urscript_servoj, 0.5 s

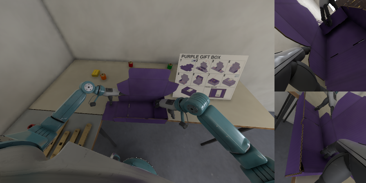R joints 42 27 -51 112 43 -74 -11, 447 -55 839, 12 -10 -99, 39 92 -4, 96, tips 16 -13 123, 22 106 124, 4 104 125. L joints 12 36 -4 103 73 -65 -48, 462 254 804, 13 -18 -97, -57 79 -22, 96, tips 23 15 121, 27 -143 97, 4 -154 102. Torso joints 285. Base. Head 17 50. Camera 149 22 1335, 61 19 -77, 30 -96 0
servoj([0.7415, 0.4745, -0.8854, 1.9586, 0.7550, -1.2984, -0.1860]) # right
rq_move(0) # right
set_thumb([0.016, -0.013, 0.123]) # right
set_index([0.022, 0.106, 0.124]) # right
set_middle([0.004, 0.104, 0.125]) # right
servoj([0.2016, 0.6367, -0.0778, 1.7910, 1.2678, -1.1269, -0.8342]) # left
rq_move(0) # left
set_thumb([0.023, 0.015, 0.121]) # left
set_index([0.027, -0.143, 0.097]) # left
set_middle([0.004, -0.154, 0.102]) # left
set_torso([0.285])
set_base([0.000, 0.000, 0.0000])
set_head([0.3001, 0.8730])

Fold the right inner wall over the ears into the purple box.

servoj([0.7086, 0.5535, -0.8681, 1.9142, 0.9065, -1.0874, -0.4642]) # right
set_thumb([0.015, -0.012, 0.123]) # right
set_index([0.021, 0.106, 0.124]) # right
set_middle([0.003, 0.106, 0.126]) # right
servoj([0.1804, 0.6209, -0.0678, 1.7570, 1.3109, -1.1009, -0.9179]) # left
set_thumb([0.021, 0.011, 0.123]) # left
set_index([0.030, -0.143, 0.097]) # left
set_middle([0.004, -0.153, 0.103]) # left
set_base([0.000, 0.000, 0.0003])
